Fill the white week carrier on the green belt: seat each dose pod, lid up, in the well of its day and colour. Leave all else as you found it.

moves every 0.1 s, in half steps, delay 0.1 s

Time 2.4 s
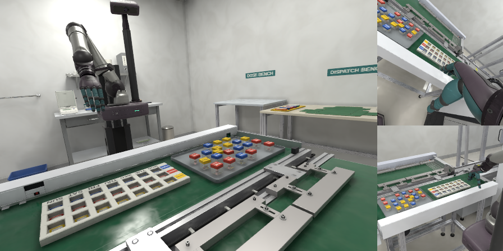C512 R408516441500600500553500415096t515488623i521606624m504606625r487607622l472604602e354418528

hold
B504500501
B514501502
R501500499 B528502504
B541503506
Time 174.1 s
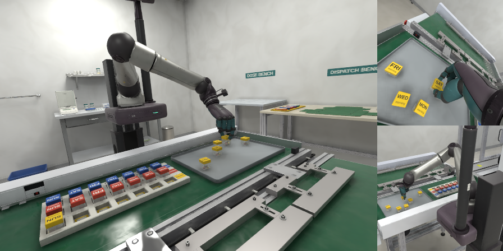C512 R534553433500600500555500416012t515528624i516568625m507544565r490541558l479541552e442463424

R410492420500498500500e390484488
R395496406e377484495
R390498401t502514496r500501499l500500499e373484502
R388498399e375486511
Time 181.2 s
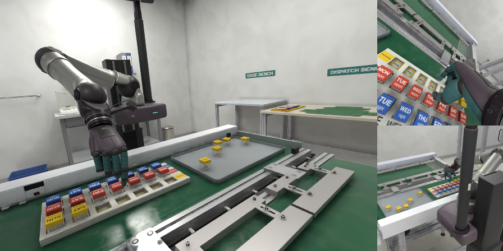C512 R458555363500600500559500419021t515522625i515572625m507543573r490541564l478539558e379464434

R613500605l501500501e567460481
R613500605m499501501r500500501e567476478
R613500605e566492474
R613500605e570502469
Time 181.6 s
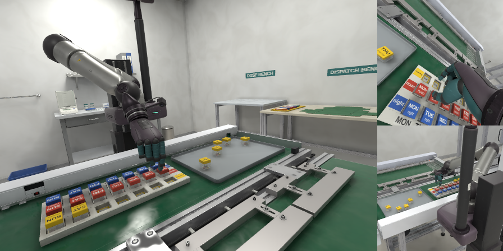C512 R478555381500600500559500419021t515521625i515572625m506543574r490541566l479539559e390459431

R612500604e576508467
R612500604500498500500e587512467
R612502604e596516467
R613502605e605518472
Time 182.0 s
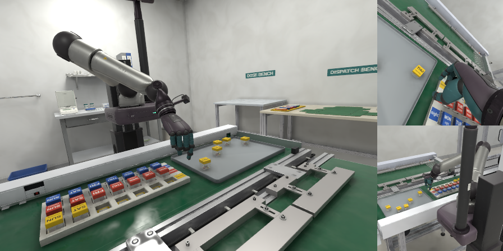C512 R498556399500600500560500420021t515521625i515572625m506544574r490541566l479539559e404460425

R613502602e612520476
R612502604e622520484
R612500604e626520491
R612500604e632522500
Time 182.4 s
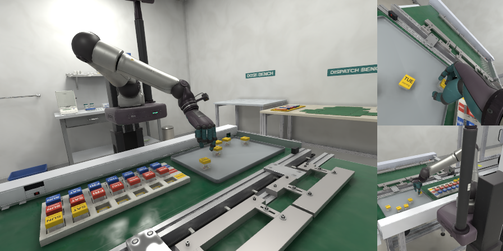C512 R518556417500600500560500420021t515521625i515572625m506544574r490541566l479539559e425464421

R612502604e631524508
R612502604e634524519
R612502604e635526529
R612502604e632528538
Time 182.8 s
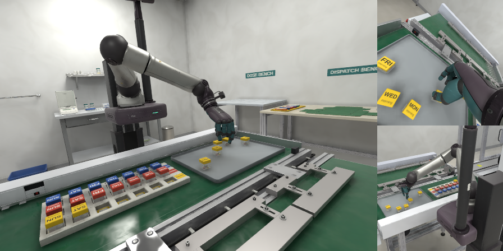C512 R541557437500600500560500420021t515521625i515572625m506544574r490541566l479539559e449468424

R602502596e620530543
R588502585
R567500566
R545498545
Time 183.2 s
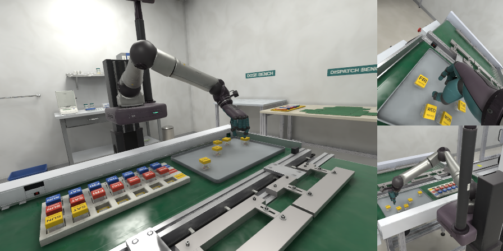C512 R556558451499600500560500420021t515521625i515572625m506544574r490541566l479539559e468472431

R526498525
hold
hold
hold
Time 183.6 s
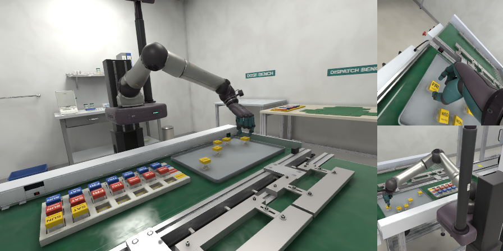C512 R561558455500600500560500420021t515521625i515572625m506544574r490541566l479539559e471473434

hold
hold
hold
R494498500
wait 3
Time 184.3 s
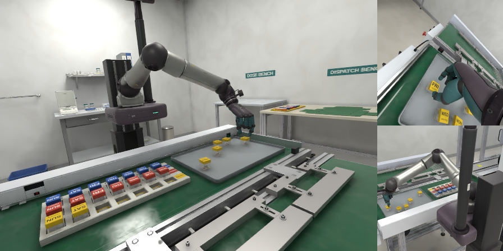C512 R561558455500600500560500420021t515521625i515572625m506544574r490541566l479539559e471473433

R497512500501496499500t500497500i500503500
R497524500
R497532500500496500500e503524494
R497528500
R497518500
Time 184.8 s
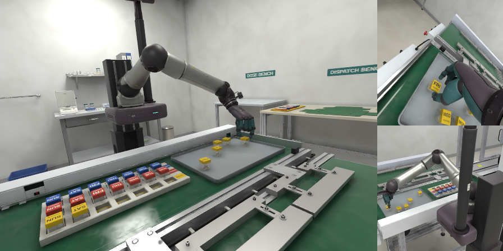C512 R561562455500600500562500421025t515519625i515575625m506544574r490541566l479539559e471476433

hold
hold
R497500503
hold
Rt500506500i500495500
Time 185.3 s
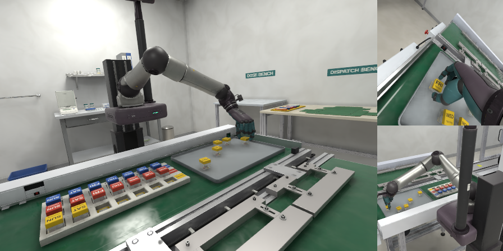C512 R561564455500600500562500421026t515519625i515575625m506544574r490541566l479539559e472476433

R497498500
Rt500506500i500495500
Rt500505500i500495500
Rt500505500i500495500
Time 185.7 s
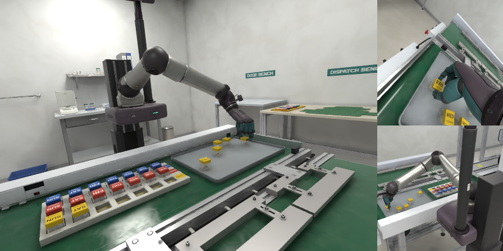C512 R561564455500600500562500421015t515526625i515569626m506544574r490541566l479539559e472476433

Rt500502500i500494500
Rt500505499i500495499m500500499
Rt500510497i501490497m501500497r500500497l500500498
Rt501515495i502486495
R497490500i502487496m500500497r500500497l501500497
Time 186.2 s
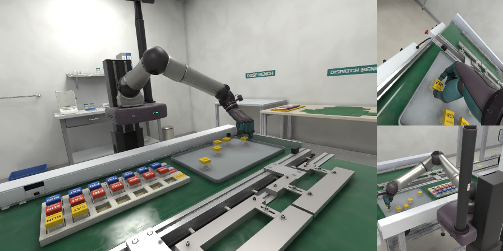C512 R561564455500600500562500421013t515527624i515567625m507544572r490541564l479539558e472476433

R497480500t501515496i502486496m500500497r500500497
R497466500m500500497l501501498
R496458498m500500497r500500497l500500498
R489454494
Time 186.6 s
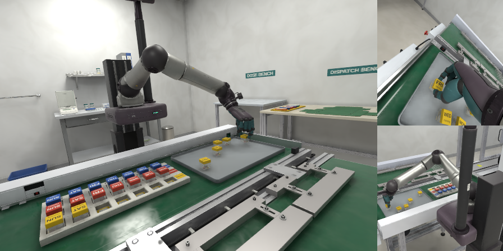C512 R561558455500600500562500421013t515527624i516567625m507544568r490540560l479540555e471473433

R479458484m500500497r500501497l500500498e472480488
R460466466e454482477
R439478447m500500497r500501498l500501498e432478468
R416486425e408478461
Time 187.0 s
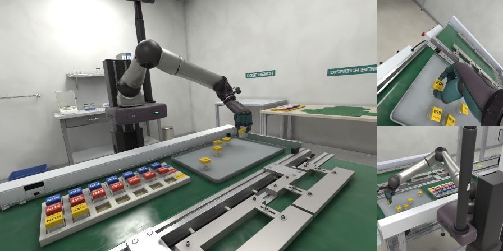C512 R555553450500600500562500421013t515527624i515567625m507544565r490541558l479540553e463469430

R398494409500502500500m500501498r499501498e387474459
R388498402l500501499e375478461
R385500399e369478469
R384498398500502500500e368480479
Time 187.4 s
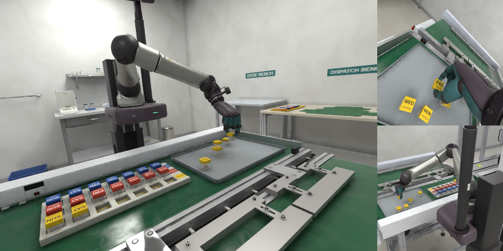C512 R537553433500600500561500421013t515527624i515567625m507545563r490542556l478541551e442465423

R384500398e367482488
R384498398e368484498
R384500398e374486506
R384500398500502500500e378488514
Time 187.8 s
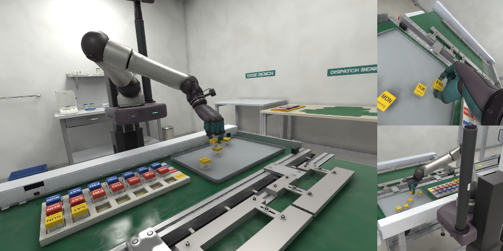C512 R517553415500600500561500420013t515527624i515567625m507545563r490542556l478542551e419462422

R386500396e386490519
R387498398e393492524
R387500398500502500500e403492528
R385500399e411494531
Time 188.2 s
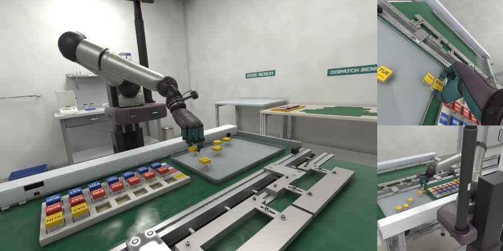C512 R494553395500600500560500420013t515527624i515567625m507545563r490542556l478542551e400460426

R385500399e420498532
R387498398500502500500e427502530
R387498398e434510526
R385500399e436520522
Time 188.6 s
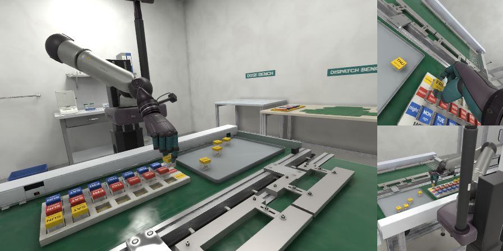C512 R477553379500600501559501419013t515527624i515567625m507545563r490542556l478542551e386460432

R385500399e437534518
R384500398499502499500e442546514
R388500399e446558510
R401498412e455560507
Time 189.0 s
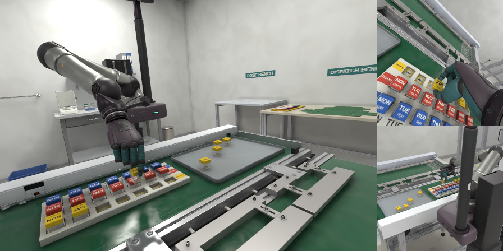C512 R457553361501600501558500419013t515527624i515567625m507545563r490542556l478542551e376468435

R417500427e467554503
R441498449499500501500e482538501
R461498468
R479498484
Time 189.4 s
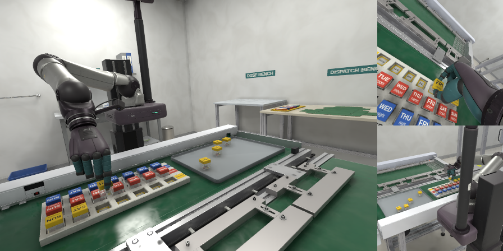C512 R445553350500600500558500419013t515527624i515567625m507545563r490542556l478542551e371475435

hold
Rt502515496r500501500
hold
hold
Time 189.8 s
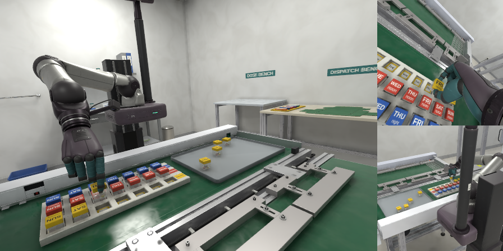C512 R444553349500600500558500419013t515527624i515567625m507545563r490543556l478542551e371476435

hold
R501498504
R504498504
hold
hold
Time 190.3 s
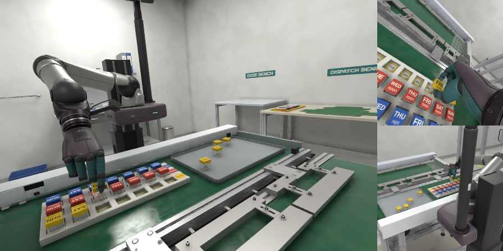C512 R444553349500600500558500419013t516527624i515567625m507545563r490543556l478542551e371476435

hold
R500512503
R500526503500498500500
R500536503
R500536503500496500500
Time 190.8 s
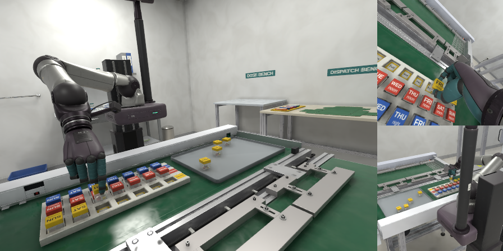C512 R444557349500600500559500419013t516527624i515567625m507545563r490543556l478542551e371478434

R500530503
R501524504e499520496
R501518504
R500514503
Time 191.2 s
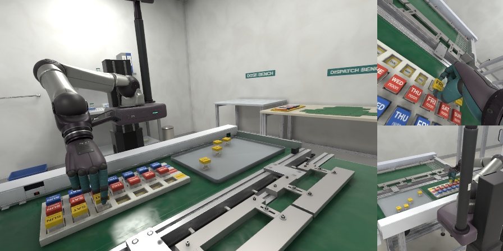C512 R444562349500600500560500420013t516528624i515567625m507545563r490543556l478542551e371481433

R500508503
R500504503
hold
hold
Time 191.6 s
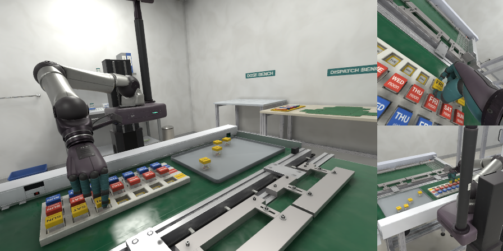C512 R444563349500600500560500420014t516528624i515567625m507545563r490543556l478542551e371482433

hold
Rt501511498i501489498
Rt500504499i500496499
Rt500499500i500501500
Rt500497500i500503500
Rt500497500
hold
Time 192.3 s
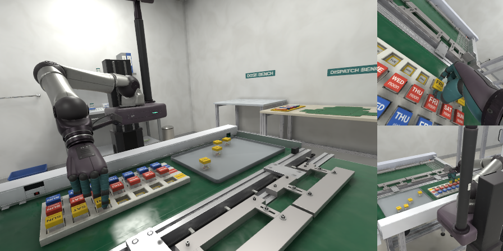C512 R444563349500600500560500420016t516526624i515571625m507545563r490543556l478542551e371482433

Rt500497500
Rt500496500
R500498503
R500488503t500495501
R503478503
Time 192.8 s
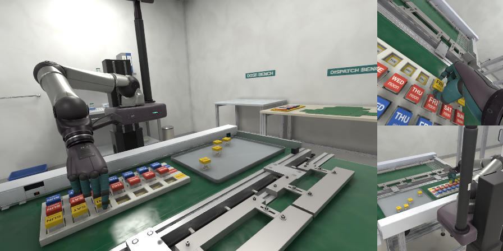C512 R444563349500600501560500420018t516525624i515571625m507545563r490543556l478542551e371481433

R508464509t500495501
R519458518500502500500t500499500m500499503r500499502l500499501
R537462534500504500500m500499507r500497503e514454503
R558472547500506500500i500501500m500498507r500498506l501498505e524448499
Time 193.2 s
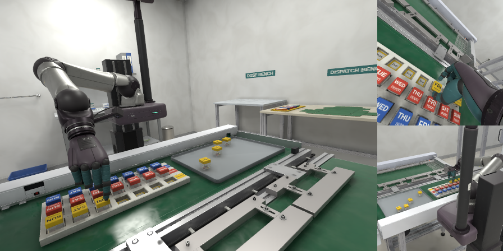C512 R447557351500600500559500419021t516521624i515571625m507544566r490541558l478541552e372476434

R582484566500506500500m500500506r500500504l501499504e538442494
R598492578500506500500t499500500m500500504r500500503e555436489
R608500588500506500500r500500502l500500502e566440485
R612502589500506500500m500500502r500500502e570454481
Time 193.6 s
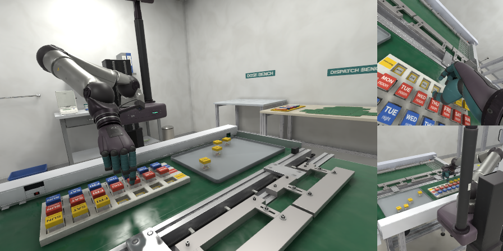C512 R463555364500600500556500417021t515522624i515572625m507543573r490540563l478539556e381465432

R612502589500506500500r500500502l500500502e570468478
R612502589500506500500r500500502e570482475
R611502591499508499500r500500502l501500502e573494472
R612502589499508499500e577502471
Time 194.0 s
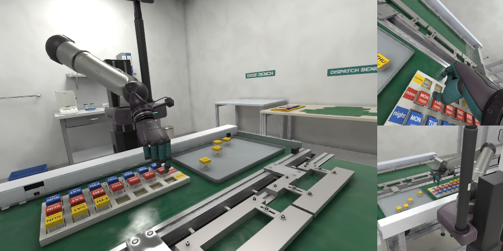C512 R485556381500600500552500415021t515521624i515572625m507543574r490541566l479539559e393461428

R612502589e584508470
R611504588500506500500e591512471
R597504579500506500500e587512476
R582502566500506500500e577512482
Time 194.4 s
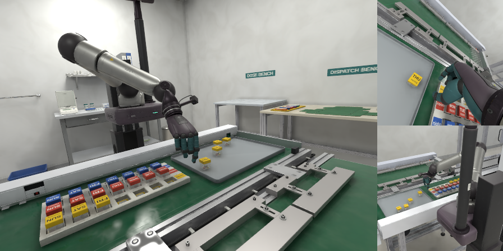C512 R504557395500600500549500413021t515521624i515572625m507543574r490541566l479539559e408462423

R557502548500506500500
R536500532
R518500516
hold
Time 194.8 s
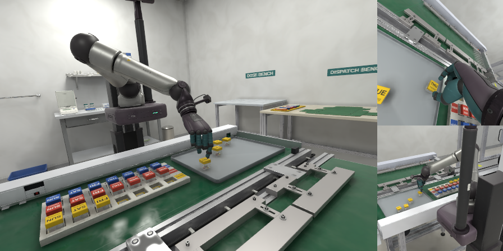C512 R510557400500600500547500412021t515521624i515572625m507543574r490541566l479539559e416463422

hold
R499498501
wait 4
R497500500
hold
hold
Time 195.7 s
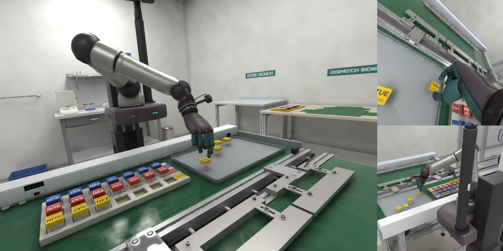C512 R510557400500600500547500412021t515521624i515572625m507543574r490541566l479539559e416464422

hold
R499512501t500497500i500503500
R496526501500498500500
R497534503
R499530501
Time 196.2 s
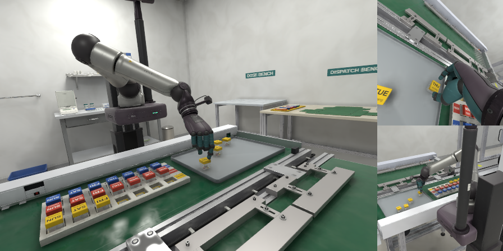C512 R510560400500600500547500412025t515519624i515575625m507543574r490541566l479539559e417466421

R500518503
hold
hold
hold
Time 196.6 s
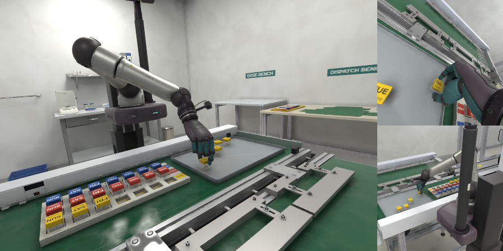C512 R510564400500600500548500412025t515519624i515575625m507543574r490541566l479539559e417467420

Rt500506500i500495500
hold
Rt500505500i500495500
Rt500504500i500495500
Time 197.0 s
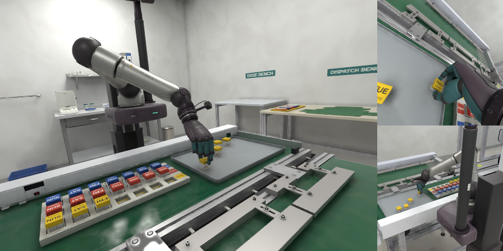C512 R510564400500600500548500412017t515524624i515570625m507543574r490541566l479539559e417467420

Rt500504500i500495500
Rt500504500i500494500
Rt501504499i501495499
Rt501509497i502490497m500500497r500500497l500500498
Rt501514496i502486496
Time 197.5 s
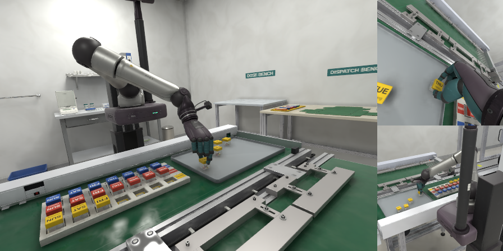C512 R510564400500600500548500412014t515526625i515567626m507543574r490541566l479539559e417467420

R499492501m500500497r500500497l501500497
R499482501t501515496m500500497r500500497
R499468501m500500497l501501498
R497458500i502486496m500500497r500500497l500500498e488478508
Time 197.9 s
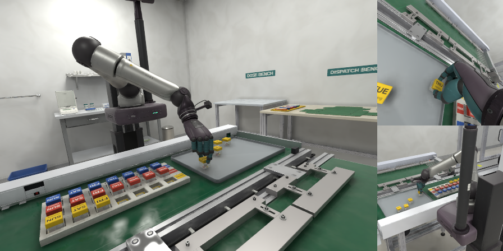C512 R510561400500600500548500412013t515527624i515567625m507544569r490541561l479540556e417465421

R492454494500498500500
R481458485t501514497m500500497r500501497l500500498
R461468471500496500500
R442478456500494500500m500500497r500501497l500501498
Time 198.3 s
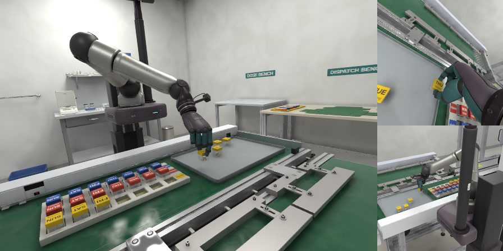C512 R508555398500600500549500413013t515527624i515566625m507544566r490541559l479540554e412461423

R418488437500492500500e422492519
R400494424501492499500e410500521
R391498416501494499500m500501499r500501499l500501499e410502524
R388500413500494500500e416502527
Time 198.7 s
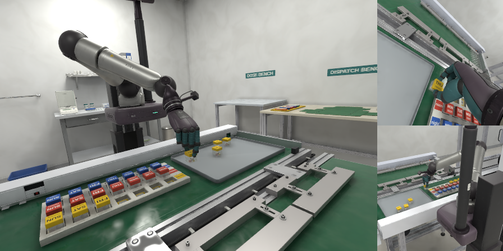C512 R494553387500600500552500415013t515527624i515566625m507544564r490542557l478541552e398460427

R386500415500494500500e423508526
R386500412499492499500e427516525
R386500412499492499500e430526522
R389502415e432542518
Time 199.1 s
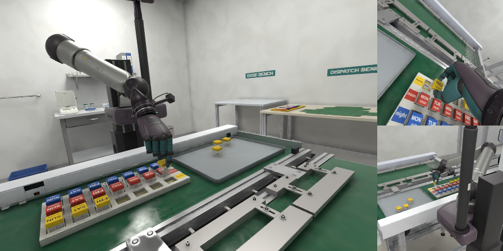C512 R474553372500600501556500417014t515527624i515566625m507545563r490542556l478541551e385462432

R400500424499494501500
R417500438499492501500
R442498456
R461500473500494500500
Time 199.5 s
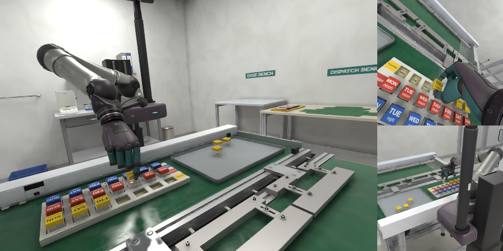C512 R457553359500600500559500419014t515527624i515566625m507545563r490542556l478541551e376469434

R479498487
hold
hold
hold
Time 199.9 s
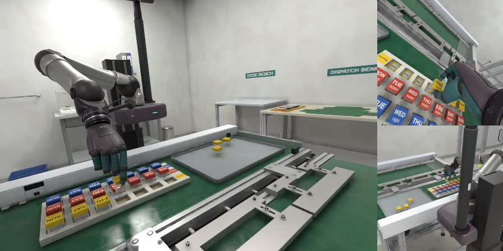C512 R453553356500600500561500421014t515527624i515566625m507545563r490542556l478541551e374471434

hold
hold
R503498503
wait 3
R500512503500502500500
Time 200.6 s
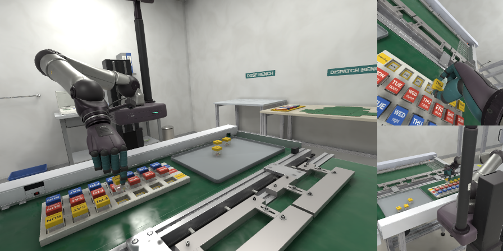C512 R454553356500600500561500421014t515527624i515566625m507545563r490542556l478541551e375471434

R500526503500504500500e504510493
R500536503500506500500e506514492
R501536501
R500530500
